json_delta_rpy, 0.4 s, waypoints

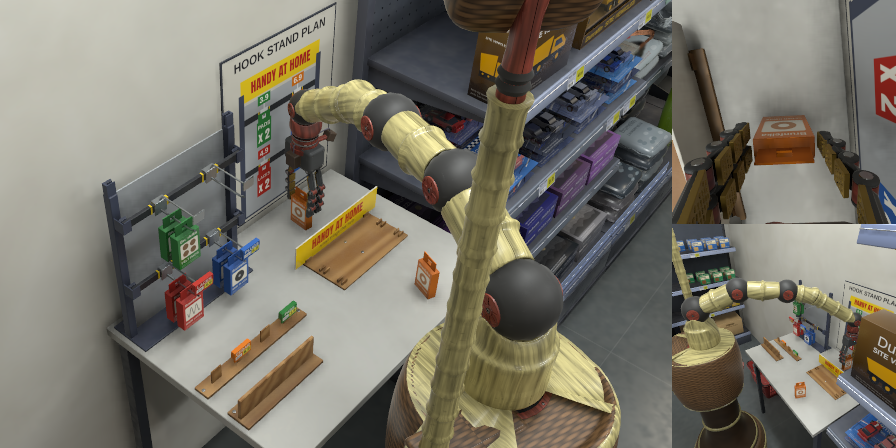R 836 -93 78, 0 0 -100, 98 20 0, 70. Camera -554 788 1447, 61 -44 -66, -54 -84 6

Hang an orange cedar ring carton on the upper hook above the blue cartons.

{"arm": {"position": {"x": 0.1, "y": -0.2, "z": -0.9}, "rotation": {"roll": 0.0, "pitch": 0.1, "yaw": 0.0}, "grip": 0.42}}
